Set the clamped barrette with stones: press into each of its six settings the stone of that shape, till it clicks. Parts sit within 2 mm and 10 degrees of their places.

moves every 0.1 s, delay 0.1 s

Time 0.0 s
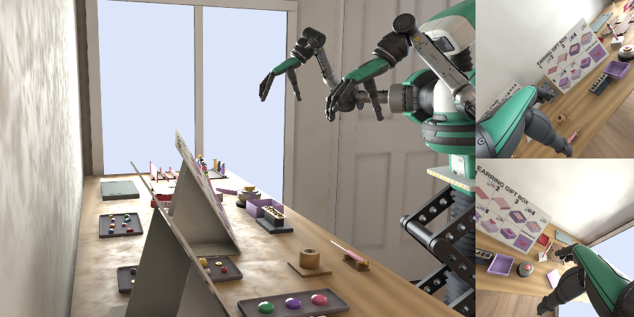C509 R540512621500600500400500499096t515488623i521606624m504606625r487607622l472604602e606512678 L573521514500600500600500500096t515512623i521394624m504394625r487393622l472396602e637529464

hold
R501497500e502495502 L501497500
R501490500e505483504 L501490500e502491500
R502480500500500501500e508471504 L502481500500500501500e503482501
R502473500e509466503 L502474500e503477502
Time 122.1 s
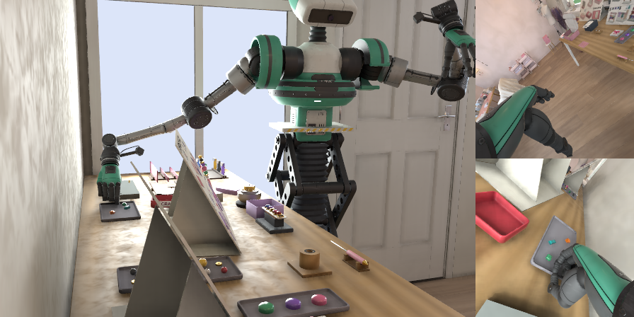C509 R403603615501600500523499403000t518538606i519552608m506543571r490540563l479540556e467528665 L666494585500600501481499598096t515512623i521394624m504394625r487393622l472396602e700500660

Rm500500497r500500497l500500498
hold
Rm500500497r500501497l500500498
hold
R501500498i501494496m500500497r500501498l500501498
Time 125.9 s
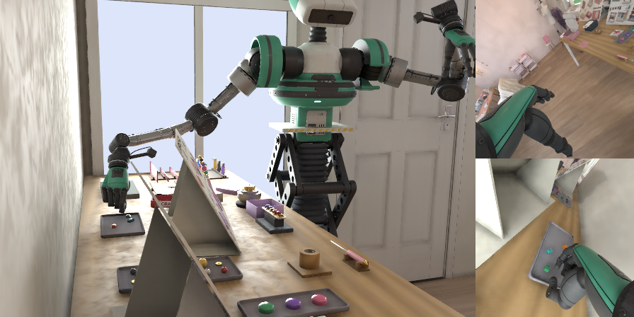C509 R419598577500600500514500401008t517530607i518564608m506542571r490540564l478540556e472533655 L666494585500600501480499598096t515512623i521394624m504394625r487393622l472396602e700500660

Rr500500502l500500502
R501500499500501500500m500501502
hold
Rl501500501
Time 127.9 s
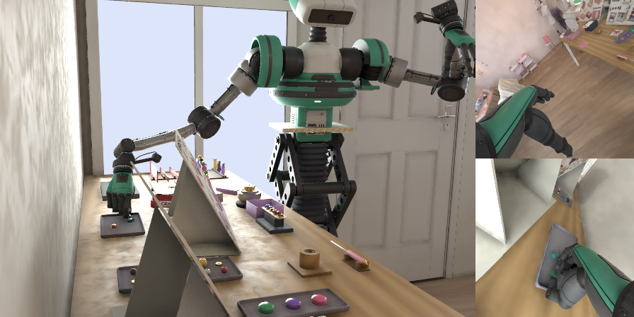C509 R422602575501600499512499401009t517530607i518564608m506543574r490540566l479539560e474536655 L666494585500600501481499598096t515512623i521394624m504394625r487393622l472396602e700500660

Rt501505500i501495500
Rt500505500
Ri501495500
Ri501495500
Rt500501500i500495500
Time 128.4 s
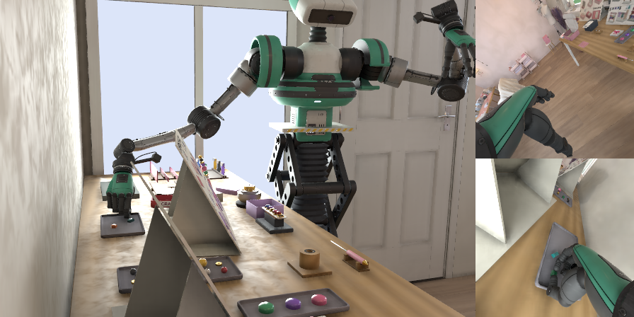C509 R422602575501600499512499401002t517534607i519559608m506543574r490540566l479539560e474536655 L666494585500600501481499598096t515512623i521394624m504394625r487393622l472396602e700500660

Rt500497499i500499499
Rt500501498i500498498m500500498r500500498l500500499
Rt501502498i501498498m500500497r500500497l500500497
Rt501503499i501496499m500500497r500500497
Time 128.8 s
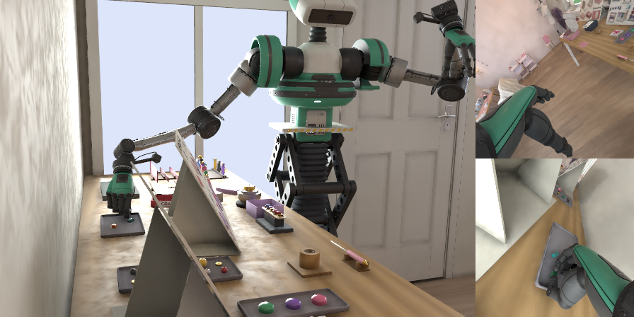C509 R422602575501600499512499401002t517533606i519557608m506543573r490540565l479539559e474536655 L666494585500600501481499598096t515512623i521394624m504394625r487393622l472396602e700500660

Rt500503499i500496498m500500497r500500497l501500497
Ri500495498m500500497r500500497
Rm500500497r500500497l501501498
Rm500500497r500500497l500500498
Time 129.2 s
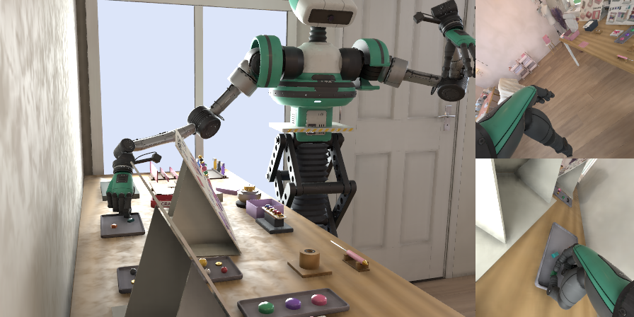C509 R422602575501600499512499401002t518534606i518557608m506543569r490540561l479539555e474536655 L666494585500600501481499598096t515512623i521394624m504394625r487393622l472396602e700500660

hold
Rm500500497r500501498l500501498
hold
hold
R500494500m500501499r499501499l500501499
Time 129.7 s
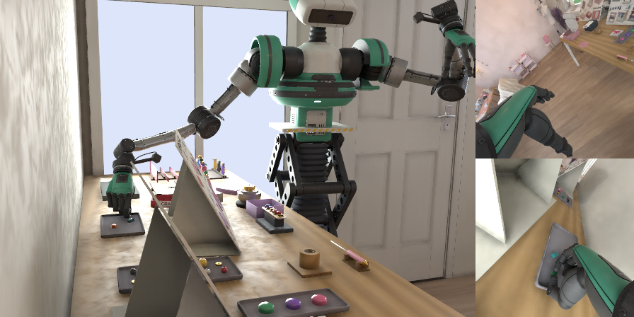C509 R422602575501600499512499401002t518534606i518557608m506543565r491541558l479540553e474536655 L666494585500600501481499598096t515512623i521394624m504394625r487393622l472396602e700500660

R499487499501499501500
R498473498500497501500
R498460497500495500500
R500446495500492500500
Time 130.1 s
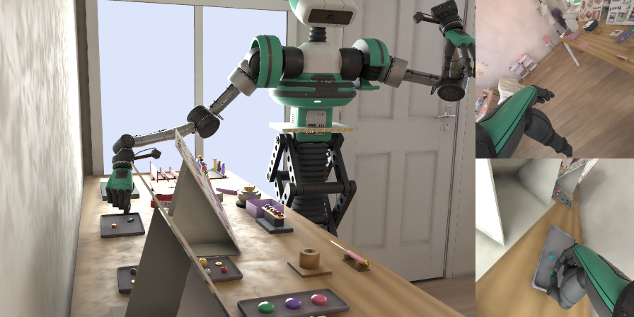C509 R422597575500600500514500401002t518534606i518557608m506544564r490542557l479541552e473535657 L666494585500600501480499598096t515512623i521394624m504394625r487393622l472396602e700500660

R501437494500490500500
R504433493500488500500
R508432491500487499500
R513433489501485499500
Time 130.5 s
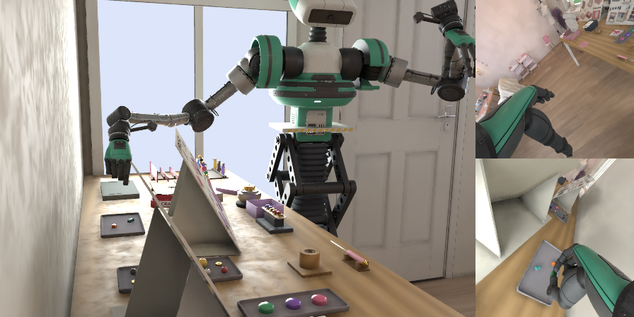C509 R422573573499600499527500404002t518534606i518557608m506544564r490542557l479541552e468529658 L666494585500600501481499598096t515512623i521394624m504394625r487393622l472396602e700500660

R518435488501483499500
R525438486500481499500
R533442484500479499500
R541448482500477499500
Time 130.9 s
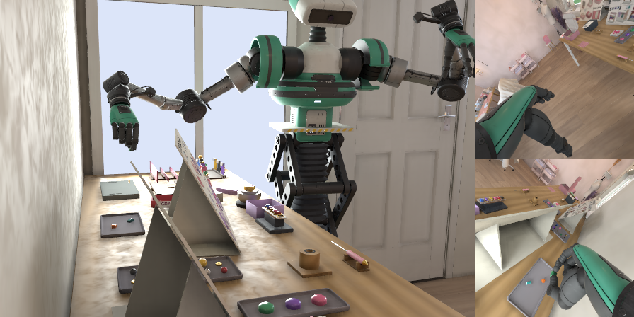C509 R429547568500600500548500412002t518534606i518557608m506544564r490542557l479541552e462520653 L666494585500600501481499598096t515512623i521394624m504394625r487393622l472396602e700500660

R548455481500476500500
R554464481500475500500e493477481
R559473480500475499500e494476482
R563484480500475499500
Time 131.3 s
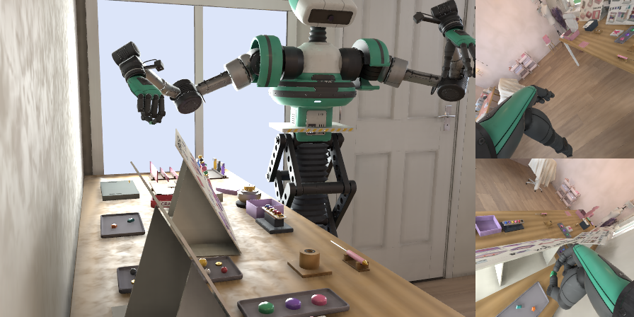C509 R448529561499600500574501432002t518534606i518557608m506544564r490542557l479541552e459511645 L666494585500600501480499598096t515512623i521394624m504394625r487393622l472396602e700500660

R565494481500476499500
R566503482500477498500
R565510483500478498500
R564518484500479498500
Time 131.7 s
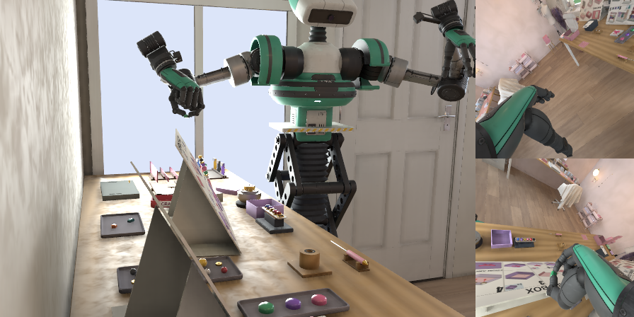C509 R473525553499600500592501460002t518534606i518557608m506544564r490542557l479541552e458503638 L666494585500600501480499598096t515512623i521394624m504394625r487393622l472396602e700500660

R563524484499480499500
R561530485499481499500
R559535487499483499500
R555540489500484499500
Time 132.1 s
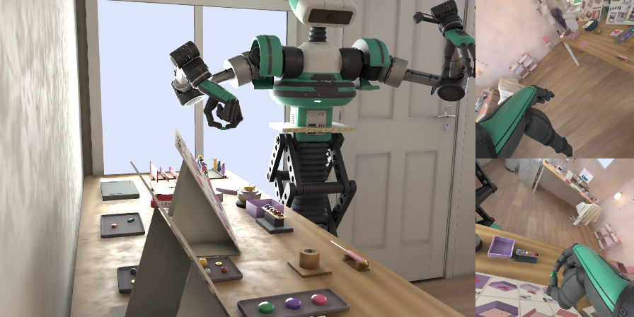C509 R498534547499600500599501488002t518534606i518557608m506544564r490542557l479541552e465508626 L666494585500600501480499598096t515512623i521394624m504394625r487393622l472396602e700500660

R552544491499485499500
R547548493499486499500
R542552494499488500500
R537556495499490500500
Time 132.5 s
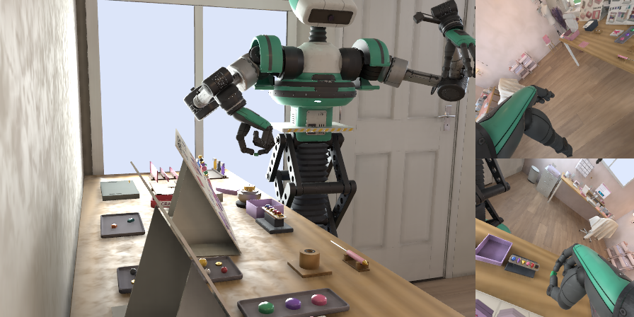C509 R519552543500600500600500510002t518534606i518557608m506544564r490542557l479541552e477517617 L666494585500600501480499598096t515512623i521394624m504394625r487393622l472396602e700500660

R531558496499492500500
R522556498500494500500
R515549499500496500500
R508537500499497500500
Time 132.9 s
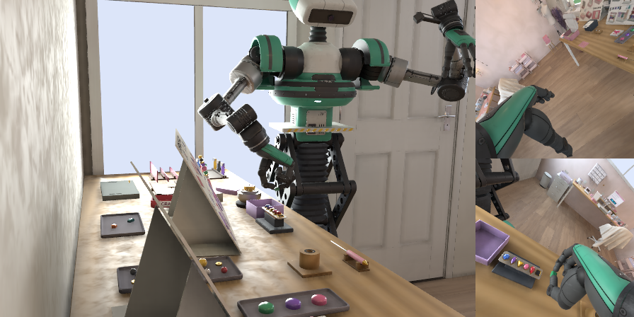C509 R532575542500600501598500522002t518534606i518557608m506544564r490542557l479541552e489525612 L666494585500600501480499598096t515512623i521394624m504394625r487393622l472396602e700500660

R503525500
R501514500
R500507500
R500503500
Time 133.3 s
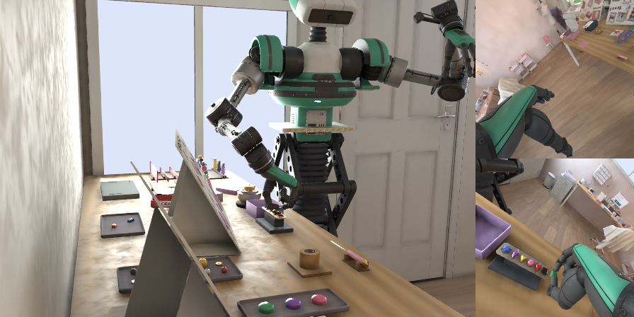C509 R534587541500600500597500524002t518534606i518557608m506544564r490542557l479541552e494527612 L666494585500600501481499598096t515512623i521394624m504394625r487393622l472396602e700500660

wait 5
R500500500
hold
hold
hold
R500500501
R500500504
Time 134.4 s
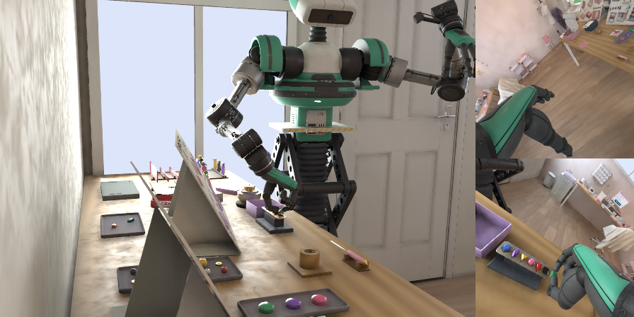C509 R534588541500600500597500524002t518534606i518557608m506544564r490542557l479541552e494528612 L666494585500600501481499598096t515512623i521394624m504394625r487393622l472396602e700500660

R500500506
R501501507500500499500
R501501506
R500501506
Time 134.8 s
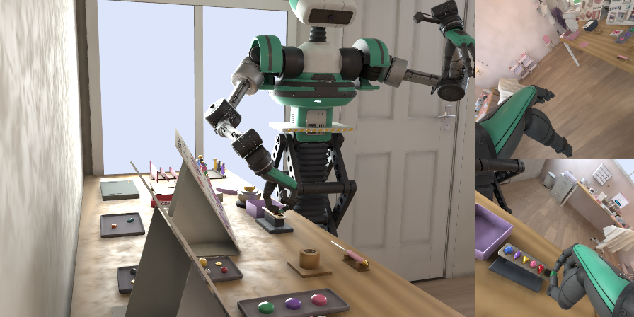C509 R535588543500600500597500524002t518534606i518557608m506544564r490542557l479541552e492528613 L666494585500600501481499598096t515512623i521394624m504394625r487393622l472396602e700500660

R500502505
R500504504
R501504502
R500503501
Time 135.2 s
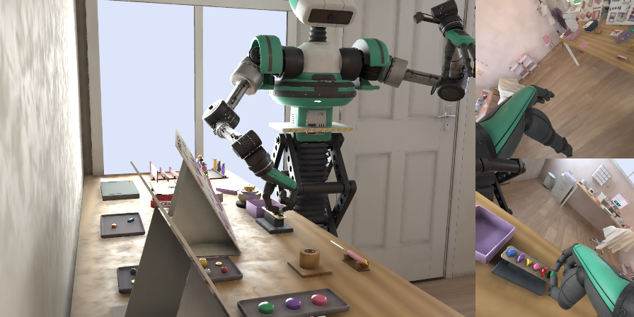C509 R535589545500600500597500524002t518534606i518557608m506544564r490542557l479541552e491529615 L666494585500600501481499598096t515512623i521394624m504394625r487393622l472396602e700500660

R500503501t499503498r500501500
R500503501
R500503501
R500503500
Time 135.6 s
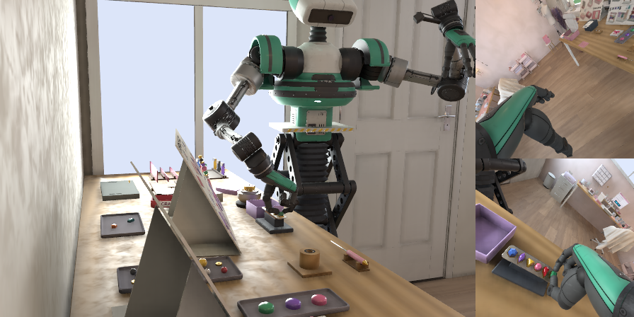C509 R535591546501600500597500524002t517534606i518557608m506544564r490542557l479541552e491530615 L666494585500600501481499598096t515512623i521394624m504394625r487393622l472396602e700500660

R500503500
R500503500
R500504500
R500504501
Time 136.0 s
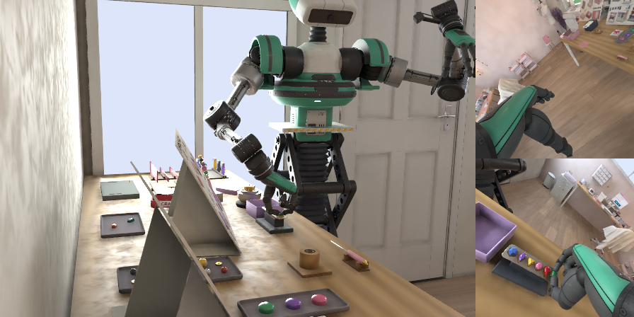C509 R535591545501600500597500524002t517534606i518557608m506544564r490542557l479541552e492530615 L666494585500600501481499598096t515512623i521394624m504394625r487393622l472396602e700500660

R500504501
hold
hold
R500500500
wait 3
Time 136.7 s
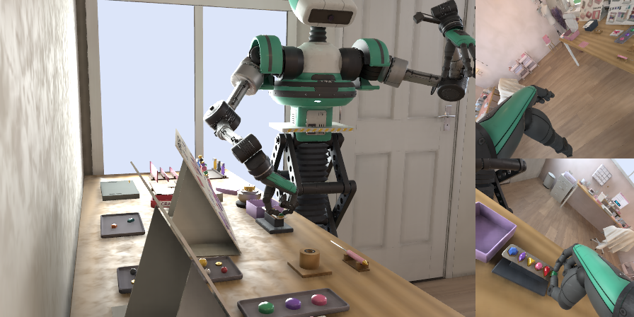C509 R535591545500600500597500524002t517534606i518557608m506544564r490542557l479541552e492530615 L666494585500600501480499598096t515512623i521394624m504394625r487393622l472396602e700500660

R500500500
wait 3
R500502500
R500504501500500501500t500501499i500498499
R500503501t500499500i500501500
R500502501
R500498500t500498500i500502500
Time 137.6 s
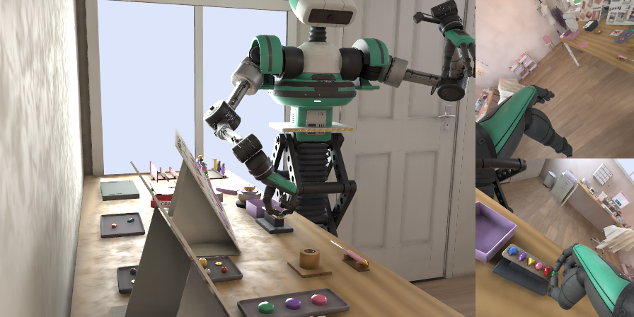C509 R535592545500600500597500524002t517533606i518557607m506544564r490542557l479541552e492530615 L666494585500600501481500598096t515512623i521394624m504394625r487393622l472396602e700500660

R500492500t500497501i499503501
R502481500500502500500t500496500i499506500m500500502r500499501l500499501
R504471500500504500500t501498500m500499505r500500503l500498503
R507462499500506500500t500494500i499508500m500499507r500500504l500498506
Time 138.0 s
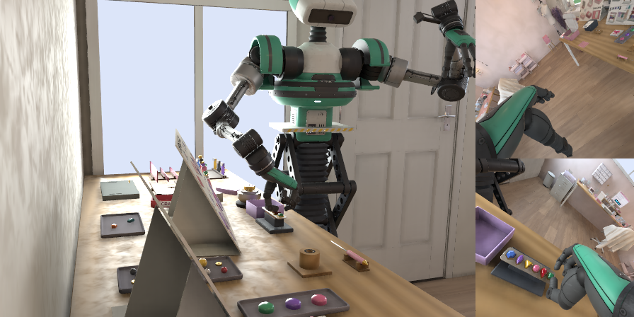C509 R535587545500600500597501523008t516530606i518562608m506544566r490542558l478541552e491529615 L666494585500600501480499598096t515512623i521394624m504394625r487393622l472396602e700500660

R508456498500507500500t500489502i499511500m500500506r500499503
R508457498500507499500m500500504r500500502
R507462499500506499500t499495500m500500503r500500502l501500502
R505473500501505500500t500499499r500500502
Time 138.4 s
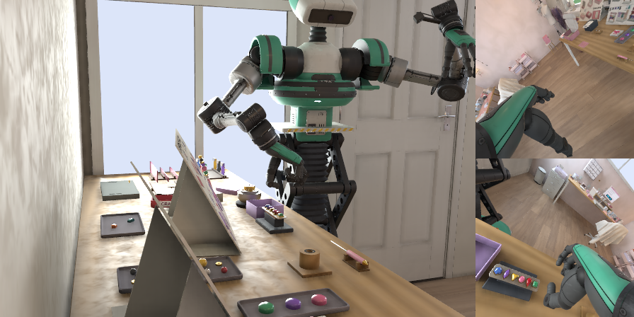C509 R538570545500600499599500514024t517519608i517573608m506543573r490541562l478539558e487527616 L666494585500600501481499598096t515512623i521394624m504394625r487393622l472396602e700500660

R503481500r500500502
R502489499500502500500r500500502l500500501
R501493499
Rr500499501
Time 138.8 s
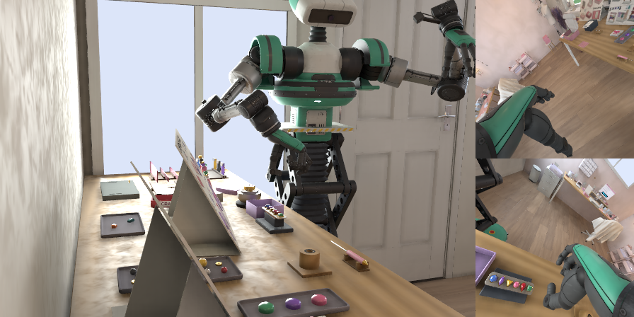C509 R540563545500600500600500509025t517519607i517574608m506543574r490541565l479539559e486525616 L666494585500600501481499598096t515512623i521394624m504394625r487393622l472396602e700500660

Rr500499501
hold
hold
hold
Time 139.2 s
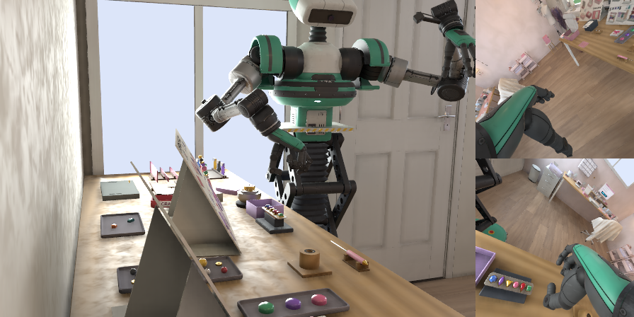C509 R540563545500600500600500509025t517519607i517574608m506543574r490540566l478539560e486525615 L666494585500600501481499598096t515512623i521394624m504394625r487393622l472396602e700500660

hold
hold
hold
hold
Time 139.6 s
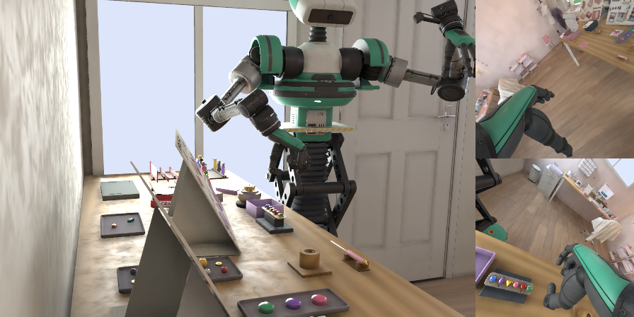C509 R540563545500600500600500509025t517519607i517574608m506543574r490540566l478539560e486525615 L666494585500600501481499598096t515512623i521394624m504394625r487393622l472396602e700500660

done
